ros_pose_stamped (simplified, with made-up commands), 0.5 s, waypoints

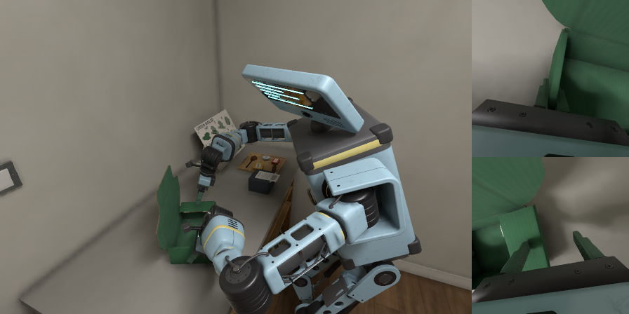R 563 -126 96, 32 7 -94, 9 -99 -5, 86. L 538 154 27, 53 7 -84, 11 -99 -1, 9. Base. Camera 304 798 754, 9 -89 -44, -100 -8 -2
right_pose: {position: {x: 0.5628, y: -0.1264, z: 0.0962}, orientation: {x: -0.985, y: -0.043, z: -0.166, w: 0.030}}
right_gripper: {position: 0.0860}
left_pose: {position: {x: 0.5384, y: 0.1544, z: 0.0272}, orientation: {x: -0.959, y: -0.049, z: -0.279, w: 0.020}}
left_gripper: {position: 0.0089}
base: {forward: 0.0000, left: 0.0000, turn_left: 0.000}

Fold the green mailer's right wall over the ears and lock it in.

right_pose: {position: {x: 0.5676, y: -0.0924, z: 0.0642}, orientation: {x: -0.974, y: -0.045, z: -0.216, w: 0.048}}
right_gripper: {position: 0.0930}
left_pose: {position: {x: 0.5380, y: 0.1531, z: 0.0163}, orientation: {x: -0.958, y: -0.045, z: -0.281, w: 0.020}}
left_gripper: {position: 0.0000}
base: {forward: 0.0001, left: 0.0001, turn_left: 0.000}
